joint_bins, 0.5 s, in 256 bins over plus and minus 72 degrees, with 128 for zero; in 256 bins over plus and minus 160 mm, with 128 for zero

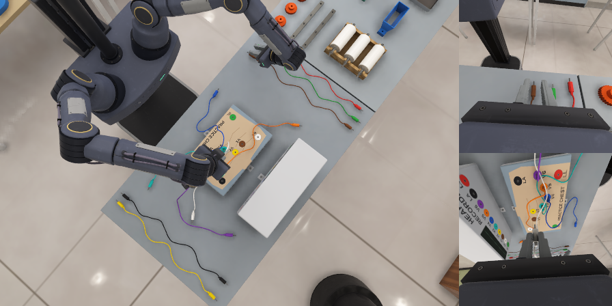R joints 1 47 27 60 -18 75 -65, 597 -67 1107, 2 39 -92, -100 6 1, 11. L joints 19 58 -3 65 -28 101 -7, 405 391 921, -77 1 -64, 1 100 0, 22. Torso joints 577. Base. Camera 717 -156 2131, -10 12 -99, 78 62 -1

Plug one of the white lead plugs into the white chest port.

118 151 130 120 134 101 139 0 128 128 128 128 128 128 128 51 128 128 128 128
